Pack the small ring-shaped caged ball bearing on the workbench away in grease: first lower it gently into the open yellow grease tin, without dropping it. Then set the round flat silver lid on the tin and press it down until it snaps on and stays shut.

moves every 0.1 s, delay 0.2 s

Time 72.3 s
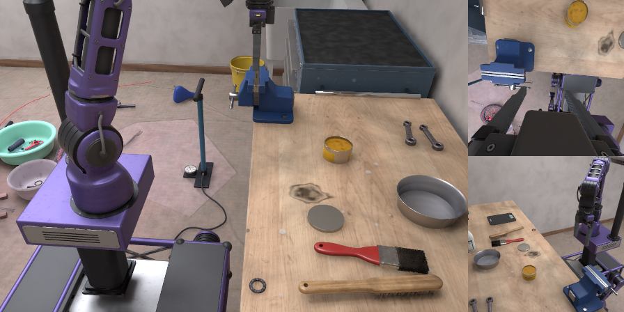C536 R516605498500600500491500400080e447532443

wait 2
Re505500494
Re508500490
Re508501491
Re508501492
Re508501491
Re509501491
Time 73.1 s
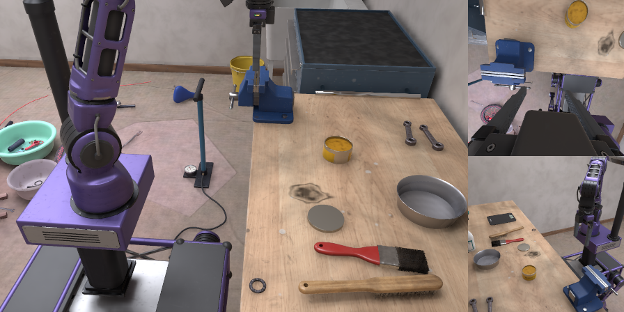C536 R516605498500600500491500400080e450532439

Re509502491
R500501500e510502490
Re511503490
Re512503489
Re513504489
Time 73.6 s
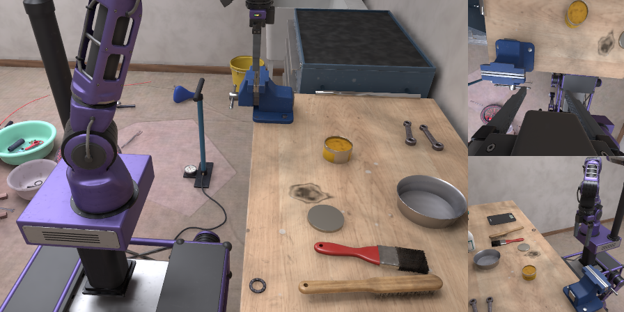C536 R516605498500600500491500400080e455533434

Re515505488
R500501500499500500500e517506487
Re518507487
Re518509486
Re520511486
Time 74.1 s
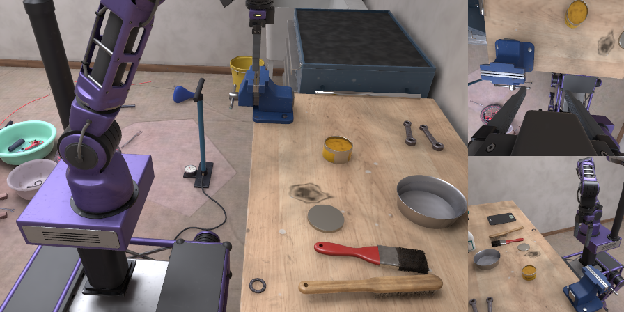C536 R516605498500600499491499400080e464536427

R500501497500500500466e517510485
R500503487500502500500e502502484
R499505473500503499500e486493481
R498507460500504498500e473487477
R499509450499505498500e466486476
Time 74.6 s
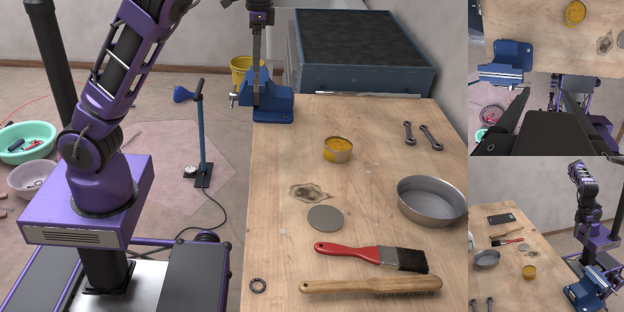C536 R516606494500600499489499401052e467538419

R499510448499505499500e464487480
R499510446499506499500e463489483
R499510445499506498500e465491484
R499510446499506498500e470495482
R499510446499506499500e476499477
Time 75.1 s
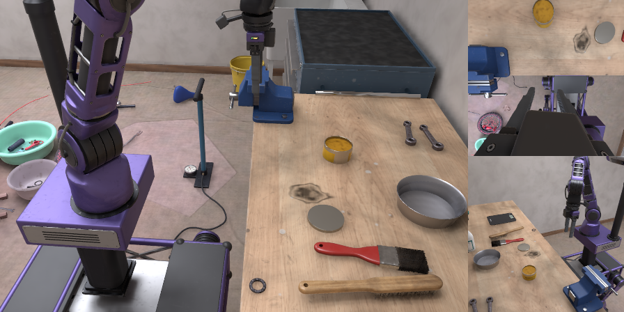C536 R515611466504600498480499402046e447531407

R499510445499506499500e481504472
R499510445499506498500e483506469
R499510445499506498500
R499510446499506498500
R499509447499506499500
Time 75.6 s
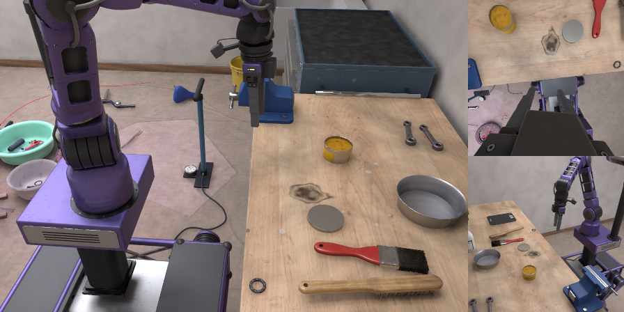C536 R514616437507600497469499405046e436533392

R499509446499506499500
R499510446498506498500
R498509447498506498500
R498509447499506498500
R499510446499506498500
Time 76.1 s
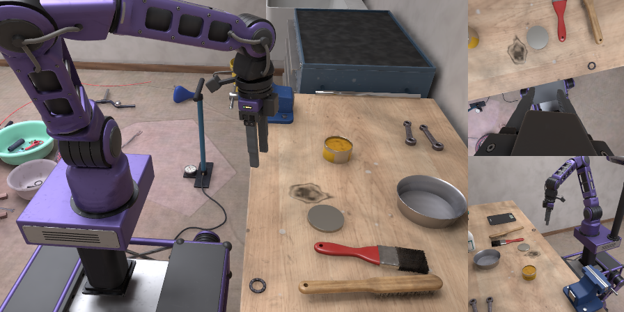C536 R513622407510599494459499409046e426538380

R499511446499506498500e488511484
R499513448499505498500e490511484
R499518450499505498500e493510486
R499527456499506498500e498510487
R499536464499506498500e503510486
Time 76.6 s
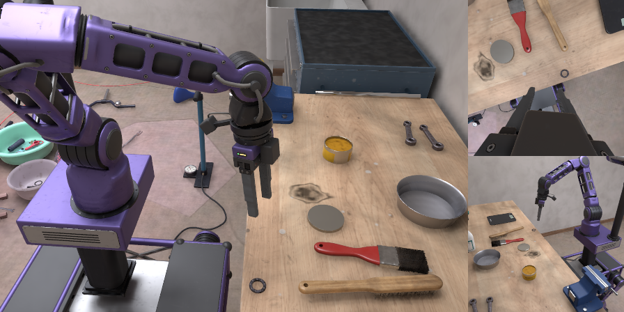C536 R512628378513599492450500414046e420544371

R500539477e508510487
R500537488e510509489
R500528496e508507492
R500517499
R500508500
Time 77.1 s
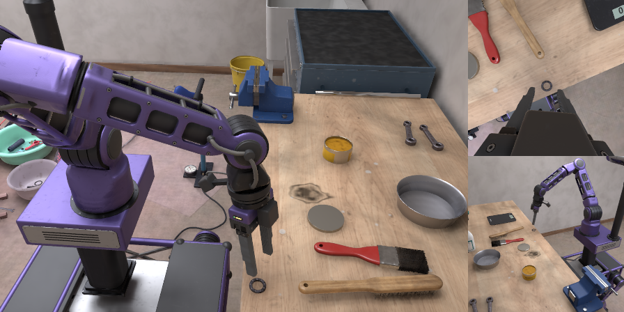C536 R512648364514599491444500417046e423549364

hold
hold
R500509500
R500518500
R500520500
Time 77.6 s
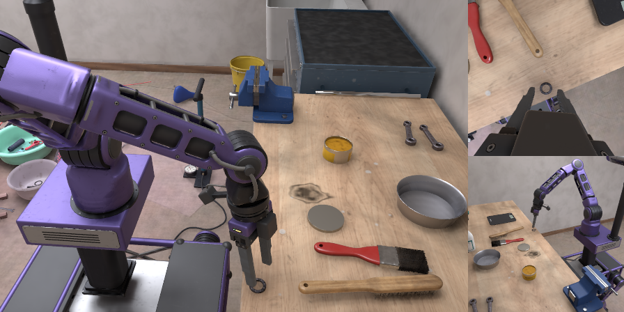C536 R512651364514598490444500417046e425550364

R499517499
R500513500
R500509500e503504496
Re501503497
R500501500
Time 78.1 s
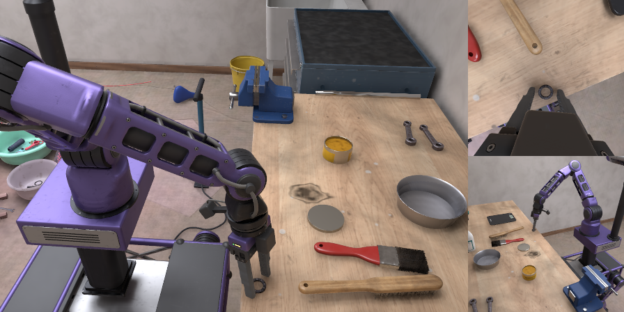C536 R512660364514599490444500417046e428552361

R501501500499501500460
R501501500500501500460
R500501499500500500462
hold
hold
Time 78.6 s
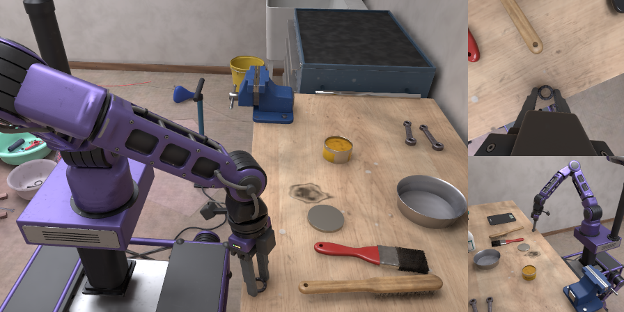C536 R512661364514599491444500417032e428552361

hold
R500489500
R500477501
R503468506500497500500e489492508
R507465513500493500500e491494506
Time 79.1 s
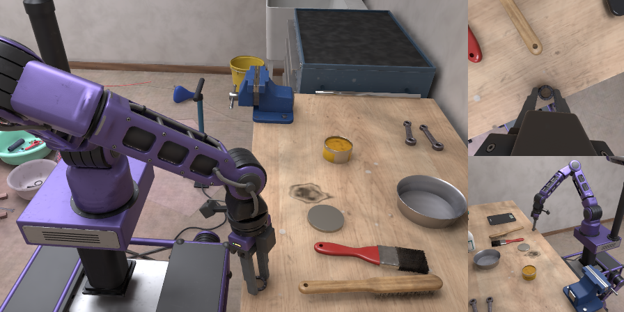C536 R512656364515598490444500417032e426550363

R513469524500491500500e502495506
R519478535500490500500e515496506
R524489542500489500500e525498505
R526496545500489500500e532500505
R527500547500489500500e536502505
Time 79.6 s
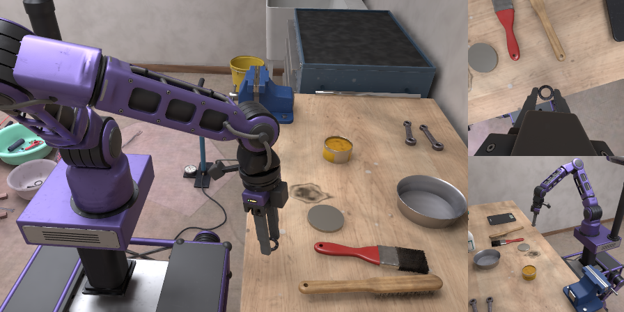C536 R520642379516598492458500409032e430547367

R527501547500489500500e536503506
R527501546501490500500e537505507
R527500547501489500500e537506509
R526500547500489499500e537507510
R526500546500489499500e537508512
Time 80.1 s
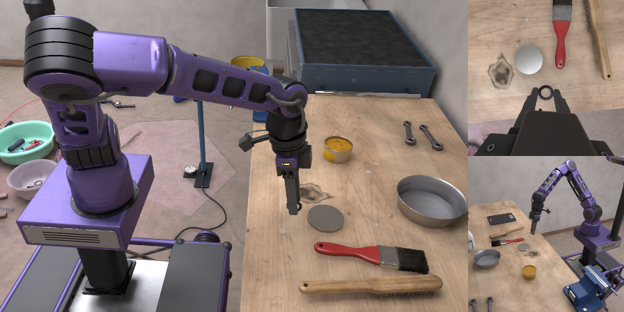C536 R535642405516599496478500402032e450549371

R527500546500489500500e538510514
R527500547500489500500e539512516
R526500547500490499500e537513518
R526500546500490499500
R526500547501489500500
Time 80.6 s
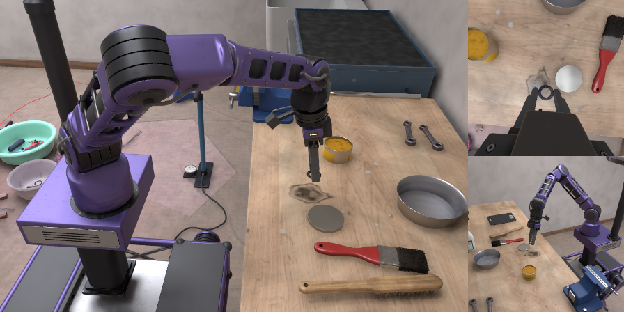C536 R550642430517599499498499400032e472555379

R526500546501489500500
R526500546500489499500e533518527
R526500546500489499500e532520529
R524500542500490499500e528519530
R521500536500492499500
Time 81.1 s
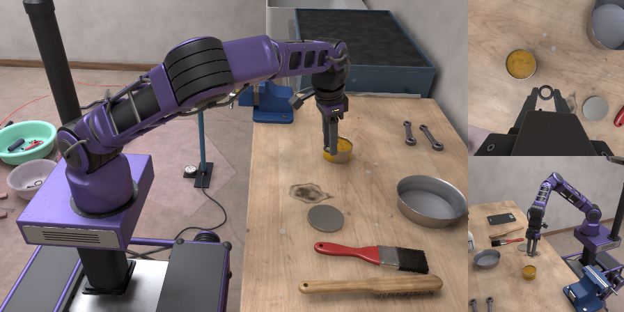C536 R564643456517599503519500402032e491565394

R515499527501494500500
R509500517501496500500
R504500508
hold
hold
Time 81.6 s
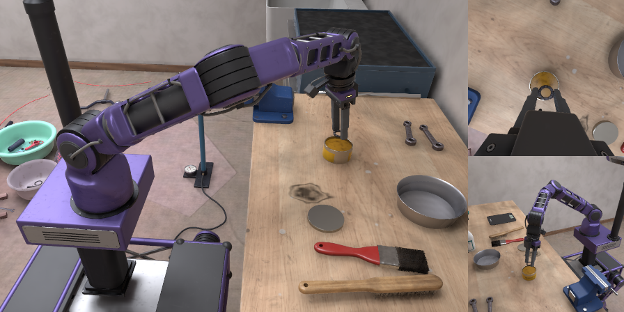C536 R571643468516598505529500404032e498570404

hold
R501508501
R502516502
R502518501
R501515500
R500511500
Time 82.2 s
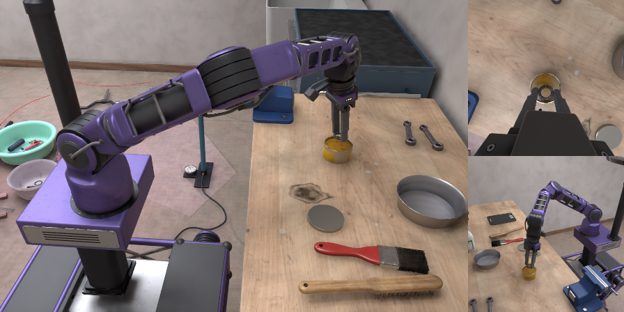C536 R572647469516599505529500404032e499572405

R500507500e503505498
R500505500
R501505500
hold
hold
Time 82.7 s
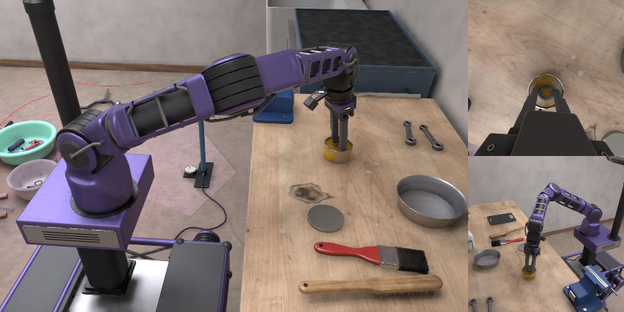C536 R572652469517598505529500404032e501574404

hold
R500501500
hold
R500501500
hold
hold
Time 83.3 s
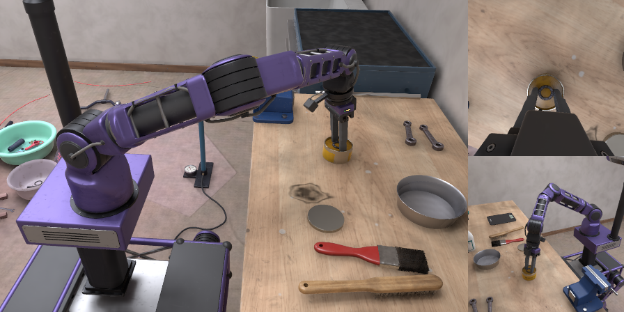C536 R572653469517598505529500404032e501575404

R500501500500500500510
R500501500500500500507
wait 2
R500494500
R499483499
R496475492500502500500
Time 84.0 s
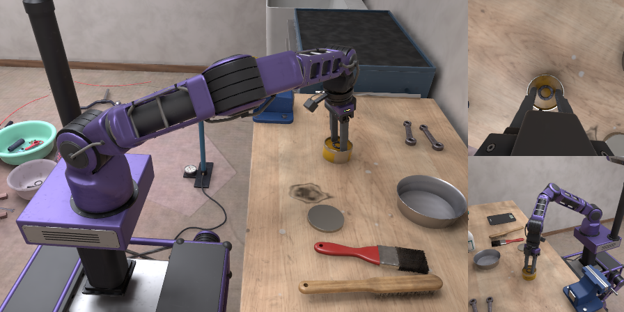C536 R572653469517598505529500404039e500574404

R491475480500505500500
R485482466499507500540e480483475
R480492456500508500540e475484466
R479499450500508500533e471484464
R478500449500509500500e469484467
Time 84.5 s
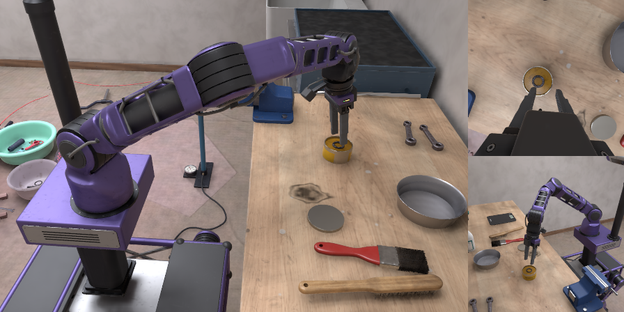C536 R567642458517598503521500402054e491565394

R477501449500509501500e468485469
R477501449500508501500e467487472
R477501449500508501500e466488474
R478500449500509500500e465489477
R479505452499509500500e469493480
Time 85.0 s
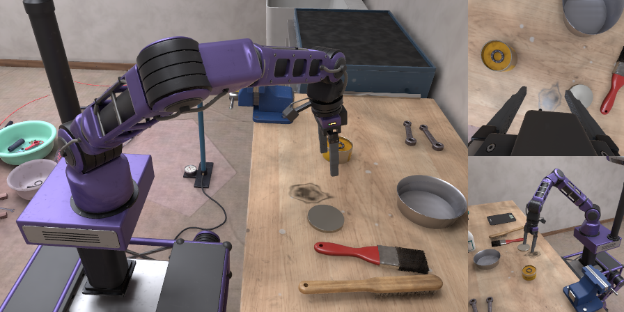C536 R555642430518598501505500400080e473557377

R482513459499507501500
R488518471500505501500
R494518485
R498513496
R499507500
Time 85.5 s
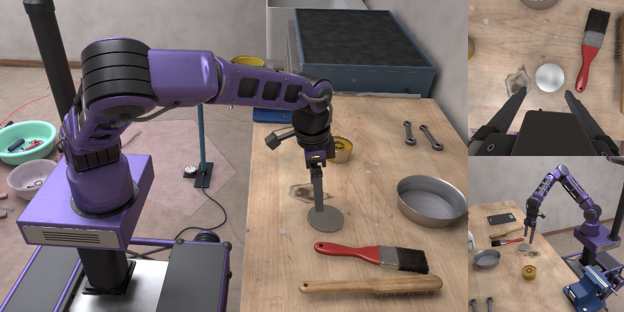C536 R546647410518598499492500400080e462556370

hold
hold
hold
R502511500
R503522500
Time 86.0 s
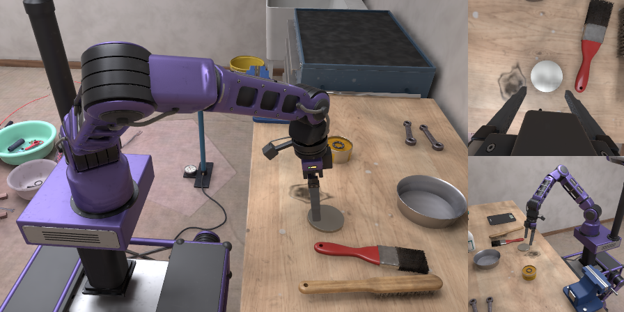C536 R545650409517598498492500400080e462556369

R503524499e511511496
R504519500e510511496
R506512499
R508505499
hold
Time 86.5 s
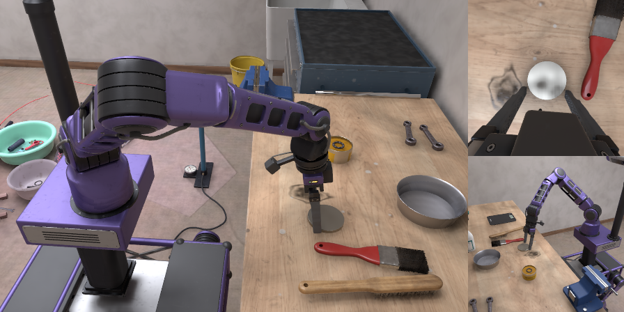C536 R547660408517598498492500400080e467561368

R502500500
hold
R500500500500500500497
hold
hold
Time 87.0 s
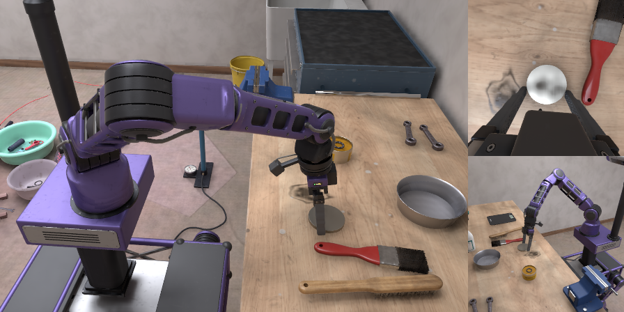C536 R549661408517598498492500400080e469562368

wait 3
R500489501
R500477502
R502467506500497498500e489489503
R505465513500494496500e491490504
R509469527501493496500e500492509
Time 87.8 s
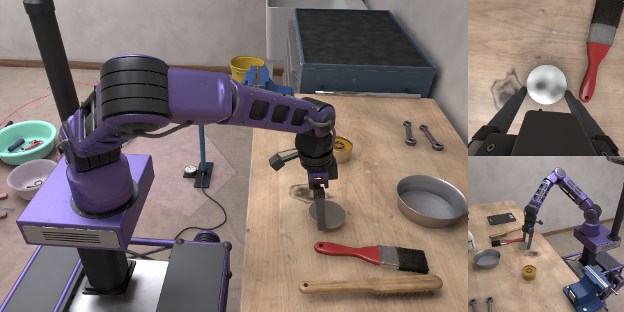C536 R549654409518598499492500400079e466558370

R512478540501493496500e510495514
R515489548500492495500e518498518
R516497551500491494500e523501520
R517500552501491495500e524504521
R516500551501492495500e524505522
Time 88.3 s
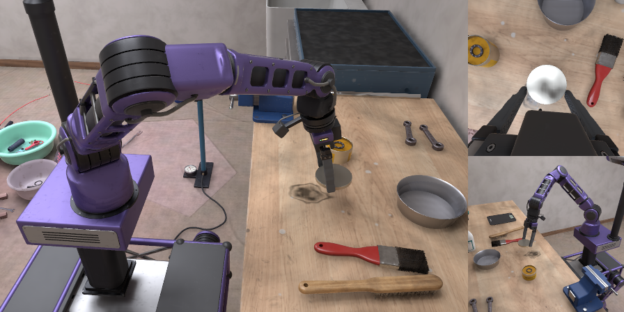C536 R555642428526596502507500400079e472556378

R516500551501492495500e524506523
R516500551501491495500e523506524
R514500547501492495500e520507523
R512499541501494495500e517507520
R509499529501495496500
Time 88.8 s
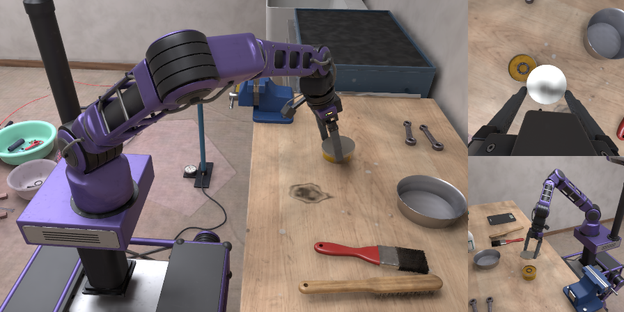C536 R564642456534594508523500403079e485560391

R506500518
R503500509500498499500
hold
hold
R499508500
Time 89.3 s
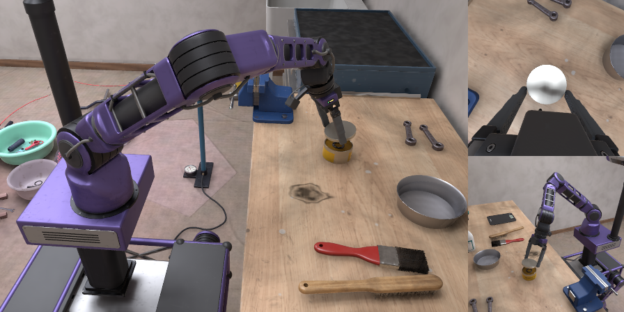C536 R568642468537592511529500404079e489561396

R499515500
R499517500
R500514500
R500511500
R500507500
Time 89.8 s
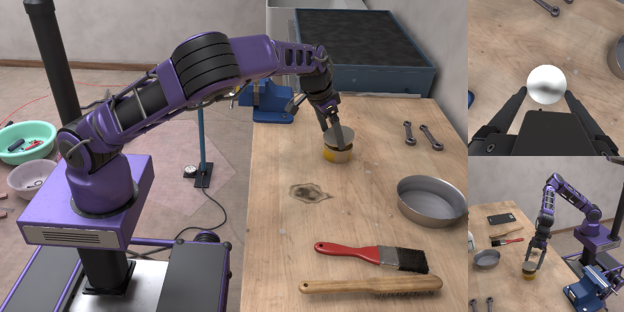C536 R567648468538592511529500404079e490563396

R503504500500501500500
R506502501
R506502502499500504500
R504502502497500508500
R503504501496500513500e518520511
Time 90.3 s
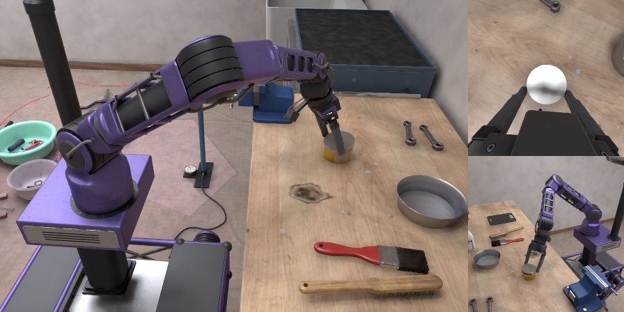C536 R569651468537592511529500404079e492565397

R502505501496500515500
R501504501497500510500
hold
hold
R500501499500500500492
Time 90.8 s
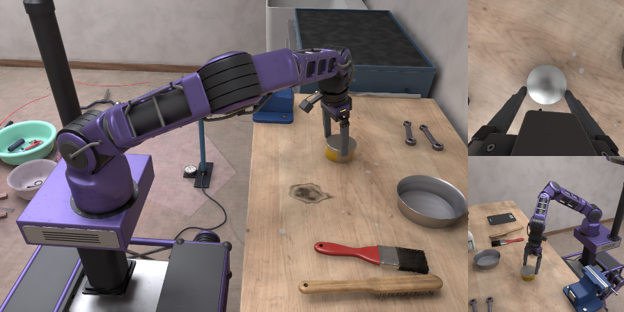C536 R570652469517598505529500404079e499573403

hold
hold
R500501500500500500504
R500501500500500500510
hold
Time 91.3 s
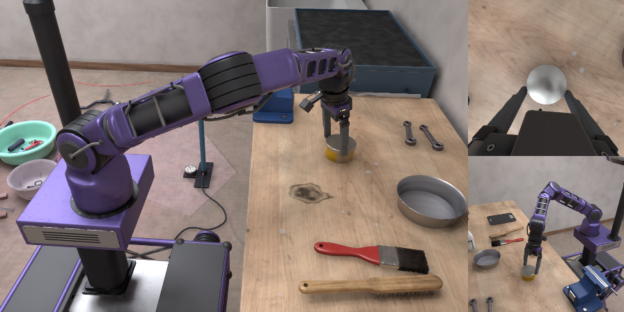C536 R570652468518598505529500404079e499573403

hold
R498498500
R496496499
R497492499
R500488500500500500460
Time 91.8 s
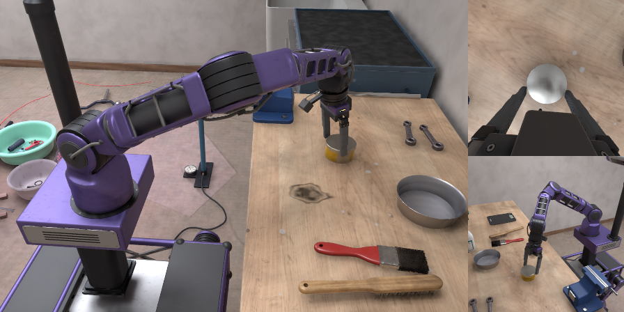C536 R569652468518598505529500404080e499572402

R506489502500500500460
R511493504500500501460
R515499504500500501470
R516502505
R510506503
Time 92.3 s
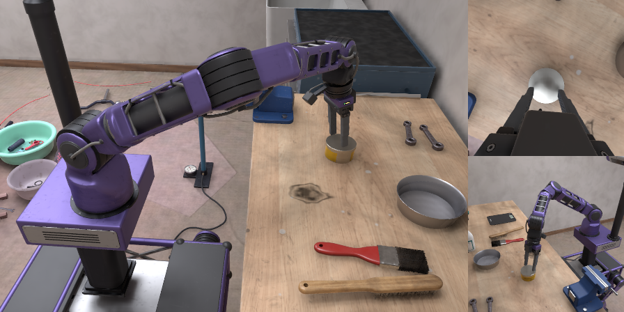C536 R573648469517598505529500404036e500572406

R504508502
R501509500
R500511500e503506498
R499514500e503508497
R499519500
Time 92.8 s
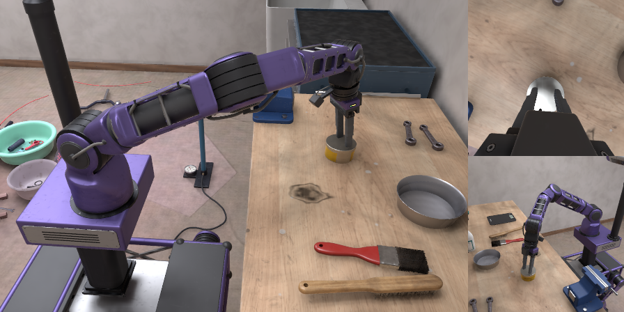C536 R576650470518598505529500404034e502575407

R499522500
R499526500
hold
hold
R499514500
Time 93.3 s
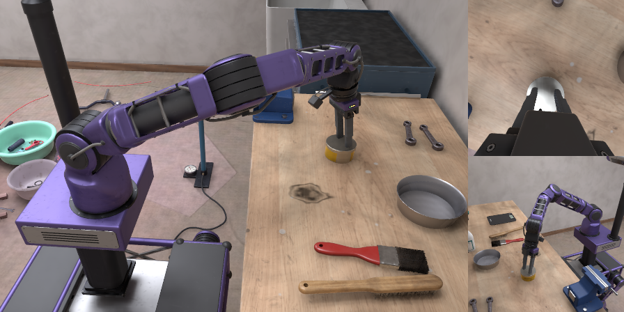C536 R576650470519598506529500404034e502575407

R499501500499500502540
R495483498499500501540
R491466497500500500537e491484495
R483460494
R477468493
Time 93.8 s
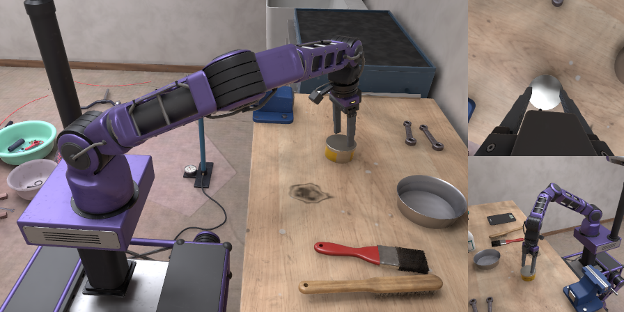C536 R574643470517598505529500404072e499572406

R478477494
R485485496500500501500
R493494497
R498498499
hold
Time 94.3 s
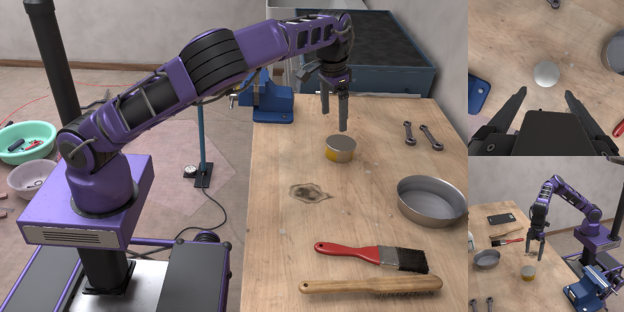C536 R565632467517598505529500404080e492563402

hold
hold
hold
hold
hold
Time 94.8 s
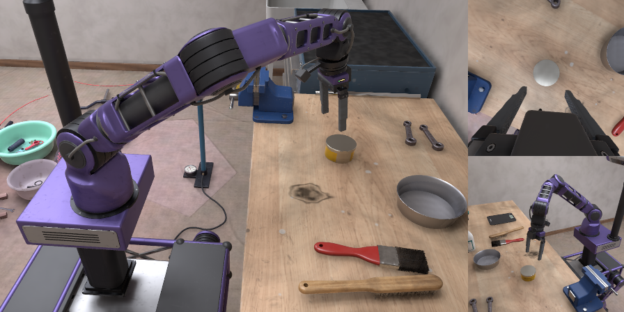C536 R565632467517598505529500404080e492563402

hold
hold
hold
hold
hold
